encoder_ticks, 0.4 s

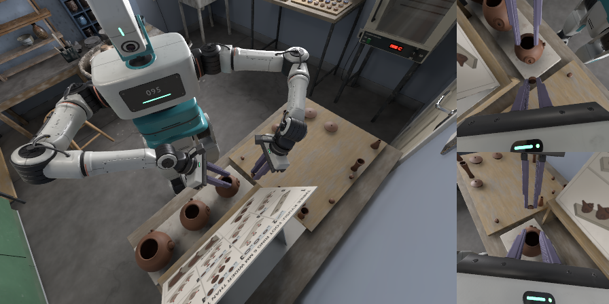R joints 104 15 -112 106 -98 32 25, 433 129 131, 19 60 -78, 95 -30 0, 36. L joints 88 62 -91 97 -69 77 -66, 449 243 115, -7 -41 -91, -99 14 1, 19. Torso joints 367. Base. Camera 766 70 836, -53 13 -84, 37 93 -9
3228,2221,773,3251,933,2412,2334,36,3045,2758,1014,3157,1267,2923,1300,19,367,0,0,2048

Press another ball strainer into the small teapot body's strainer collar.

3227,2213,756,3244,925,2402,2341,36,2987,2744,1016,3152,1347,2836,1248,0,368,0,0,2048
